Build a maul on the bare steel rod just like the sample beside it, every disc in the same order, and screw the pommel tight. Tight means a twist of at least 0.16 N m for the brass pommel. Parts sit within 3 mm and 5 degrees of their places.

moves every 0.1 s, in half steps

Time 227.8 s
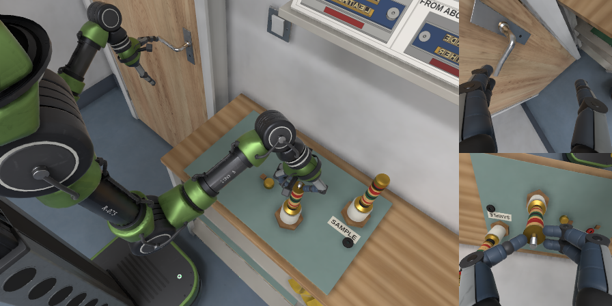C557 R543691348508600504412505548022t500479629i512519631m488518631e452668314 L430686471537576554497559419126t500575645i512426647m488426647e365668390

R501510502482500510500t500504498i500497499m500497499
R498506501489500506500t500499500i500501500m500501500
Rt500498500i500502500m500502500
Rt500496500i500504500m500504500
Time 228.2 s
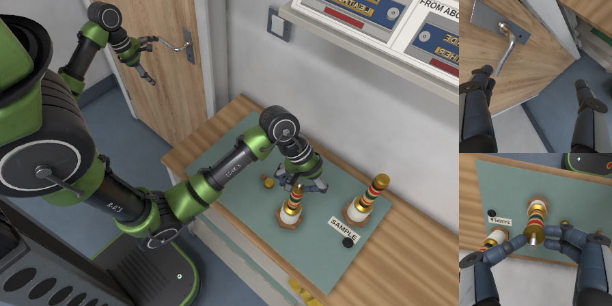C557 R543692348505600498412505548024t500478629i512520631m488519631e455667316 L430686471537576554497559419126t500575645i512426647m488426647e365668390

Rt500492500i500509500m500509500
Rt500494500
Ri500505499
hold
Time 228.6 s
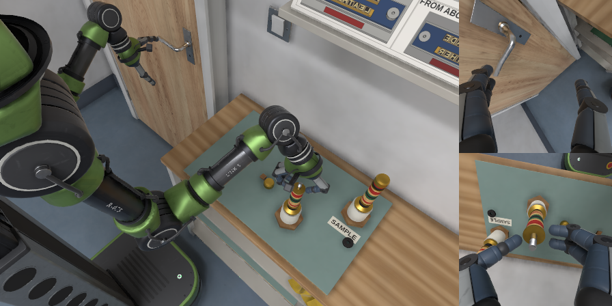C557 R543692348505600498412505548039t500472630i512527631m488527631e455667316 L430686471537576554497559419126t500575645i512426647m488426647e365668390

R500494500t500501500i500499500m500499500
R501486504m500498499
R510482516500502500500
R524486532i500499500
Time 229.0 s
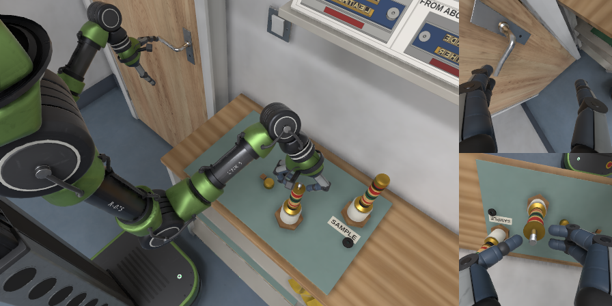C557 R544690350505600498413505548037t500473630i512526631m488526630e456667317 L430686471537576554497559419126t500575645i512426647m488426647e365668390

R544496541
R563508541503500501500
R581520524503496501500
R597530499503490501500
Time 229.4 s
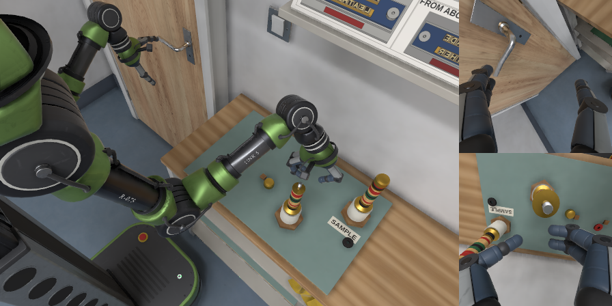C557 R552691356504600498412504548036t500473630i512526631m488526630e465664322 L430686471537576554497559419126t500575645i512426647m488426647e365668390

R602544470503484501500
R601554443504480499500
R588568424503474497500
R575578414503470497500
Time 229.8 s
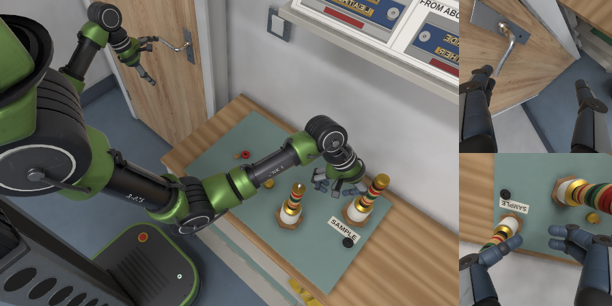C557 R571702348503600500407503537036t500473630i512526631m488526630e474661322 L430686471537576554497559419126t500575645i512426647m488426647e365668390

R567586413501464496500
R561590415499462496500
R556594419497464497500
R549596423497466497500
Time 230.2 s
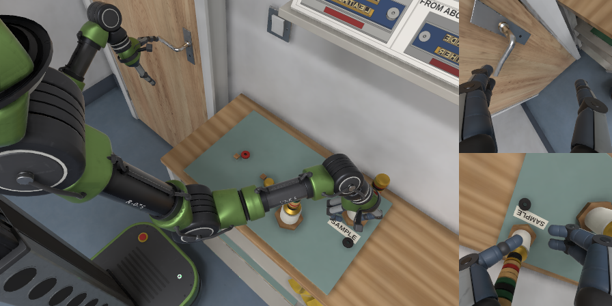C557 R580715336503600500402503519036t500473630i512526631m488526630e477660317 L430686470537576554497559419126t500575645i512426647m488426647e365668390

R537590436499474496500
R523576456501482496500
R510558475501490496500
R502538489
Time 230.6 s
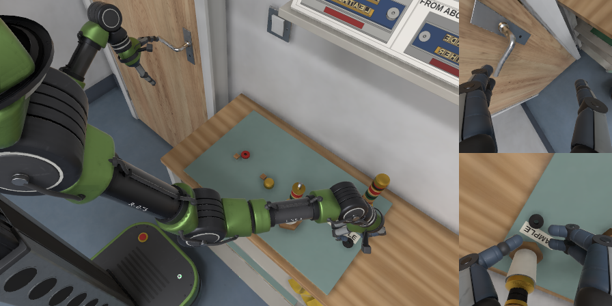C557 R586729327505600500400505507036t500473630i512526631m488526630e481659314 L430686470537576554497559419126t500575645i512426647m488426647e365668390

R499522496
R497510499
hold
hold
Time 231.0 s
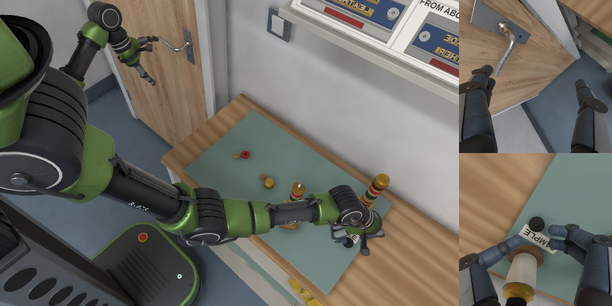C557 R586731327505600500400505506036t500473630i512526631m488526630e482659314 L430686471537576554497559419126t500575645i512426647m488426647e365668390

R497500499
hold
hold
hold
R498514501
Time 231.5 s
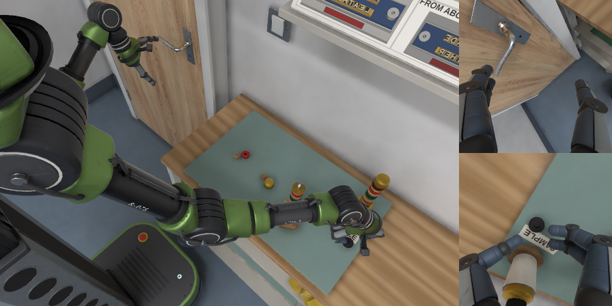C557 R586732327505600500400505506036t500473630i512526631m488526630e482659314 L430686470537576554497559419126t500575645i512426647m488426647e365668390

R498532501
R498542501
R497544499t500504500i500495500m500496500
R497536499t500505500m500495500
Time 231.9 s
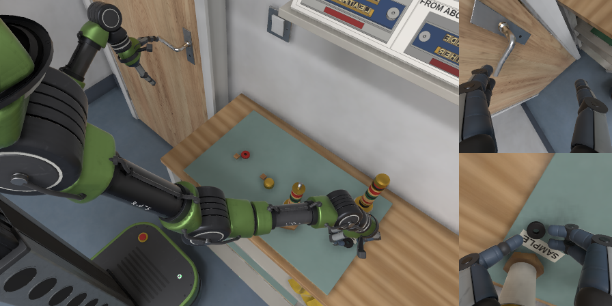C557 R586739327505600500400505506032t500475630i512524631m488524630e484658314 L430686471537576554497559419126t500575645i512426647m488426647e365668390

R497526499t500505500i500495500
R497514499t500505500i500495500m500495500
Rt500505500i500495500m500495500
R496502499t500505500i500495500m500495500
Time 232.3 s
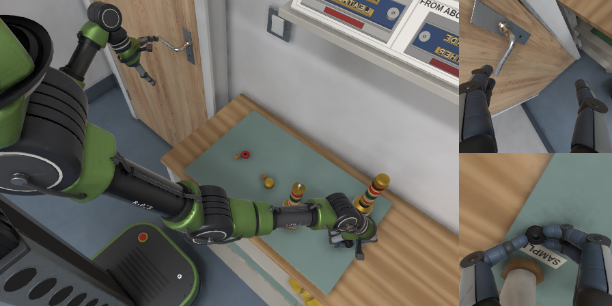C557 R586741327505600500400505506022t500480630i512519631m488519631e485657314 L430686470537576554497559419126t500575645i512426647m488426647e365668390

Rt500501500i500499500m500499500
Rt500504498i500497498m500497499
Rt500507495i500494496m500495497
R498502501t500509494i500492495m500493496
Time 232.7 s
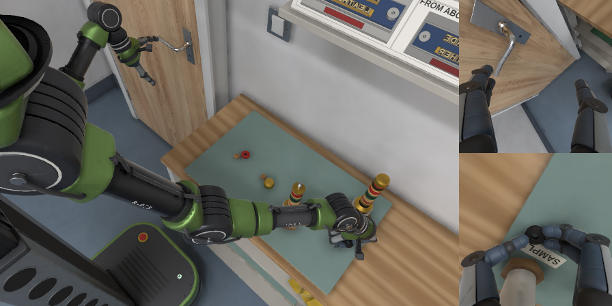C557 R586741327506600500400506506020t500482628i512518631m488519631e485657314 L430686471537576554497559419126t500575645i512426647m488426647e365668390

Rt500509495i500492496
Ri500491496m500492496
R497496499
R497490499
R497478499
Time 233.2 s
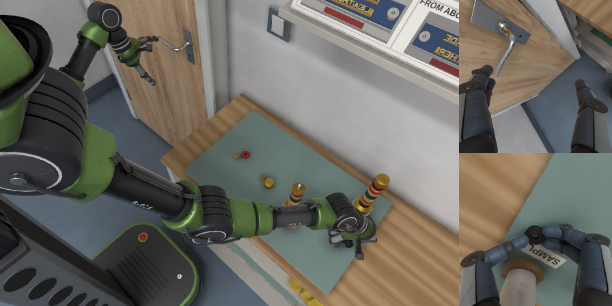C557 R586741327506600500400506506020t500482628i512518631m488518630e485657314 L430686471537576554497559419126t500575645i512426647m488426647e365668390

R498462501
R496440501
R492420503500502500500
R480400509500506500500
